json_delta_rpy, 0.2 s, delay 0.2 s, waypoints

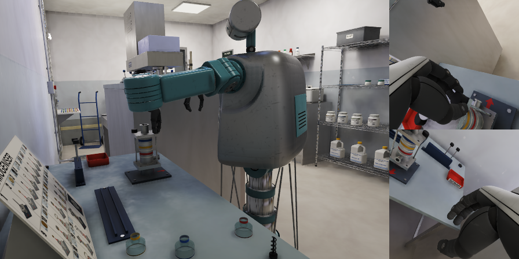R 420 -128 258, 0 0 -100, 71 71 0, 38, tips 14 20 124, 24 73 125, 7 73 125. L 369 241 207, 0 1 -100, -52 86 1, 16, tips 17 -32 124, 24 -62 125, 6 -63 125. Base. Camera -372 1018 393, 56 -81 -18, -82 -57 -3

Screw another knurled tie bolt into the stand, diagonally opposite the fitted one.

{"right": {"position": {"x": -0.1, "y": -0.4, "z": 0.0}, "thumb": {"thumb_x": -0.7, "thumb_y": 0.6, "thumb_z": 0.0}, "middle": {"middle_x": 0.0, "middle_y": 0.1, "middle_z": 0.0}}, "left": {"position": {"x": 0.5, "y": -0.4, "z": 1.0}, "rotation": {"roll": -0.1, "pitch": 0.1, "yaw": -53.4}, "grip": 0.01, "thumb": {"thumb_x": 0.5, "thumb_y": -15.7, "thumb_z": -5.6}, "index": {"index_x": -1.5, "index_y": 8.5, "index_z": -3.0}, "middle": {"middle_x": 0.3, "middle_y": 8.1, "middle_z": -3.6}}, "base": {"forward": -0.5, "left": 0.3, "turn_left": 0.0}}
